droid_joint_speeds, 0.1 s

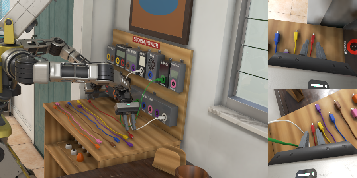R joints 89 18 -117 65 -100 99 -31, 515 -260 39, -12 -63 -77, -98 19 0, 25. L joints 93 14 -123 69 -103 90 -41, 540 230 38, 9 64 -77, 99 -14 0, 25. Torso joints 375. Base. Camera -330 -1586 665, 52 81 -27, 85 -52 7

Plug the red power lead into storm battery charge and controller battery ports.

[-0.13, -0.01, -0.03, -0.11, -0.02, -0.06, 0.06, 0.77, -0.10, 0.04, -0.05, -0.04, -0.07, -0.11, 0.00, 0.78, 0.000, 0.000, 0.000, 0.00]
